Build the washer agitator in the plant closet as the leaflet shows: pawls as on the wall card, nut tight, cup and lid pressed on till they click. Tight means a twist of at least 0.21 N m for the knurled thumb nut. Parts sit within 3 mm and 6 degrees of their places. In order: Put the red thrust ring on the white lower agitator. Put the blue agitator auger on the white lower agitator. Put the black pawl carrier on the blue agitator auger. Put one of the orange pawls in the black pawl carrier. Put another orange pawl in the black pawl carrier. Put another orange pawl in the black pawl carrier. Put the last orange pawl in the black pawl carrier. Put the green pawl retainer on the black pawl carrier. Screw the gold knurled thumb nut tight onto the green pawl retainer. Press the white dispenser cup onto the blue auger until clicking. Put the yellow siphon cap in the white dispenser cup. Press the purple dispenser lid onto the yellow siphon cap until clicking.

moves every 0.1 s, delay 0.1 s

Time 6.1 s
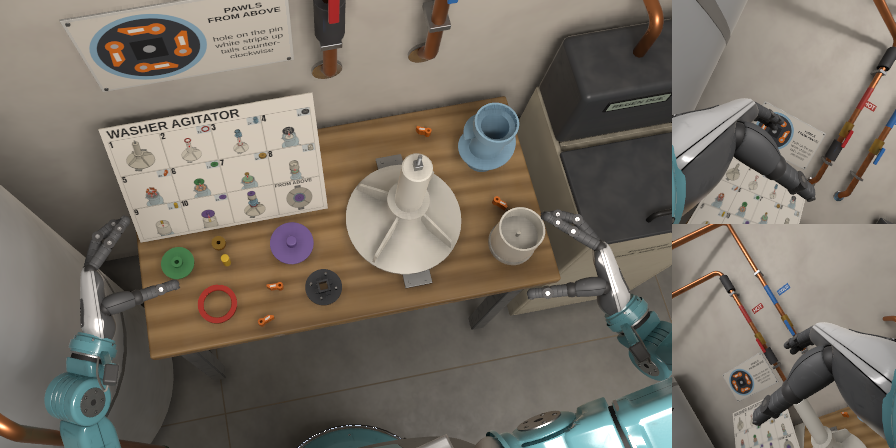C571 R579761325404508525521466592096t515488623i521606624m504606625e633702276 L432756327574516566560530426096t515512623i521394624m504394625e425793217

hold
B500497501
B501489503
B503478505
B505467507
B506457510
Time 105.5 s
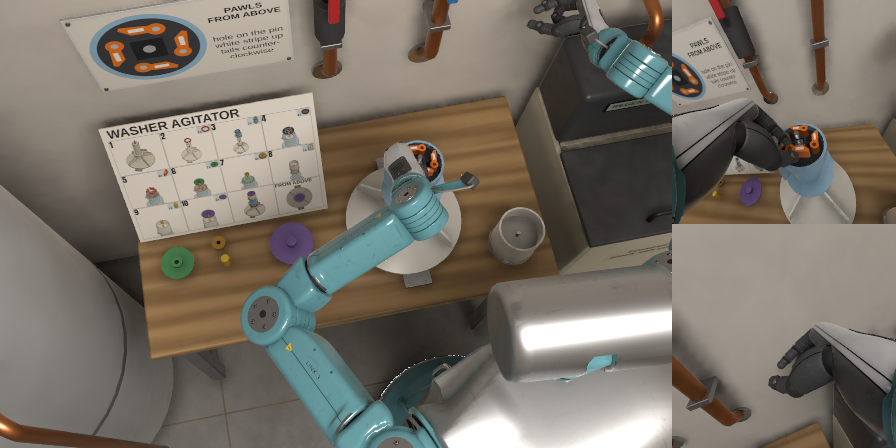C571 R592770436426557535542500591007t515531624i515562626m507544574e677771364 L538796375534591522554500416003t515467625i516442626m507456570e479781307

L500505500
L500505500
L500505500
L500505500
hold
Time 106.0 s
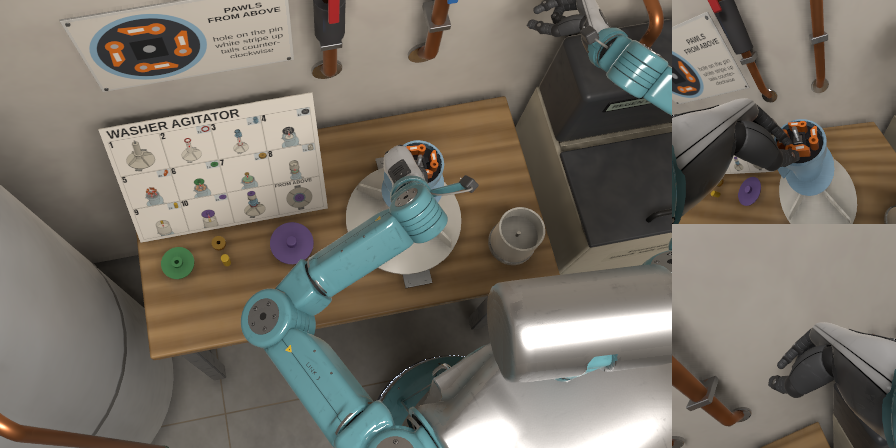C571 R592770436426557535542500591007t515531624i515562626m507544574e677771364 L538799375534591522554500416003t516467625i516442626m507456570e479783306

hold
hold
L500500499500499500500t500497499i500503499
Lt499500500i500501500
L500500498t500501500i500499500
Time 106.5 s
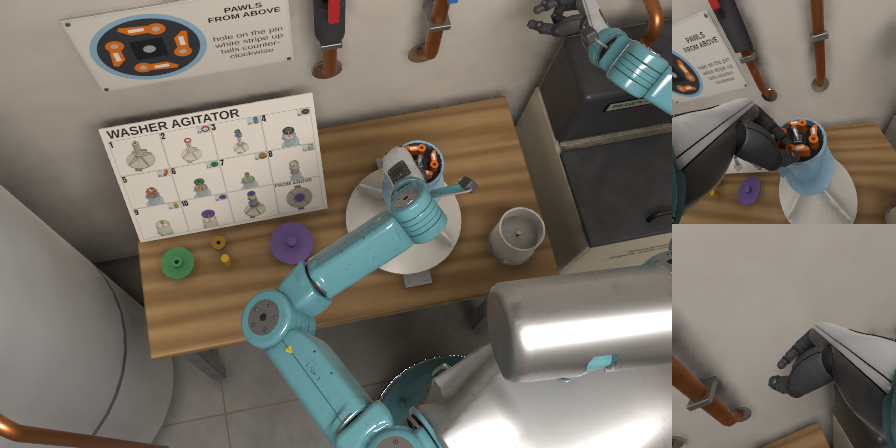C571 R592770436426557535542500591007t515531624i515562626m507544574e677771364 L538800375534591522554500416003t516467625i516442626m507456570e479784306

L500499498500501500500t500502500i500498500
L499494499t501502500i500498500
L499487500t501503500i500497500
L498480501t500501500m500500501
L494477503t499499499m500500502e494478505
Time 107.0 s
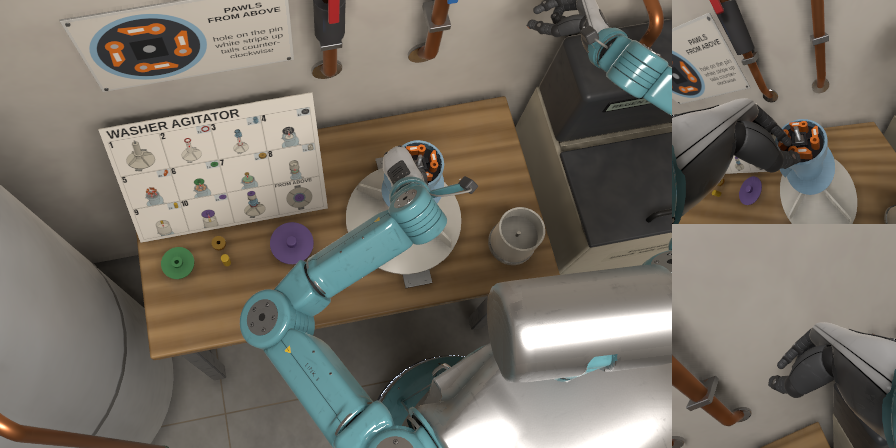C571 R592770436426557535542500591007t515531624i515562626m507544574e677771364 L538798375534591522554500416006t516469625i516440626m507456570e478782306

L486483506i500500499m500501503e487476499
L480491508t499498499m500501503e486484494
L480497507t499499500m499500502
L485499506m499500502
L491499504
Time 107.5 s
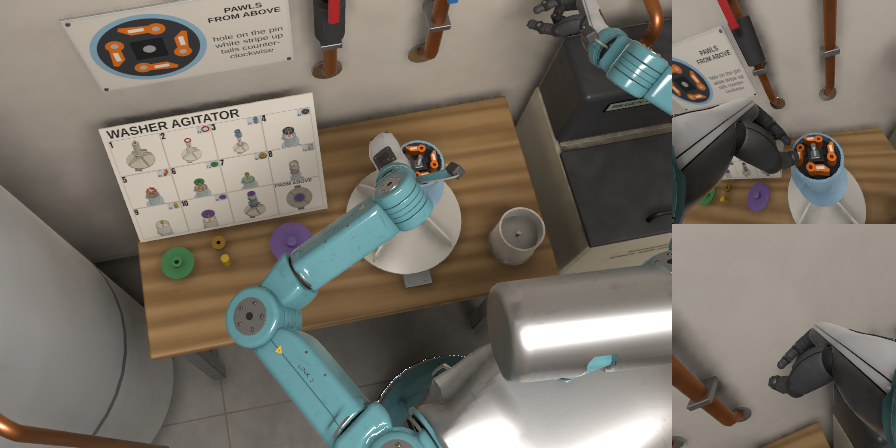C571 R592770436426557535542500591007t515531624i515562626m507544574e677771364 L531790378534591522554500416005t515468624i516439625m507457573e473774305

hold
hold
hold
Lt504498500i499496501m500500501
Lt527487497i499478501m500499514
Lt545470485i500446492m498470546
